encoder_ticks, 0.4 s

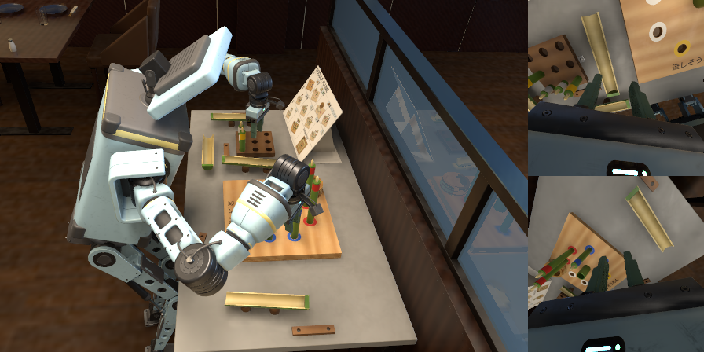R joints 112 75 -62 111 -80 105 -98, 431 -395 321, 14 11 -98, -68 -71 -18, 26. L joints 117 44 -85 112 97 -96 30, 451 188 228, -1 -1 -100, -61 -79 2, 45. Torso joints 441. Base. Camera 134 -1195 1193, 19 74 -64, 98 -21 5
3324,2898,1337,3308,1137,3241,937,26,3384,2550,1076,3319,3151,960,2395,45,441,0,0,2048

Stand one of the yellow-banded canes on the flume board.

3324,2898,1337,3309,1137,3242,938,26,3371,2605,1078,3317,3138,959,2337,45,441,0,0,2048
